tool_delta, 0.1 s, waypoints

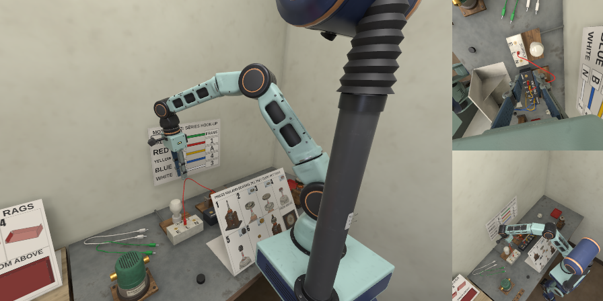R -183 381 775, 12 99 10, -63 0 78, 29. Base. Camera 671, 1 34 94, 100 -2 0

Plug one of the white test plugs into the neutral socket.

R500500499500502500500 B494528500
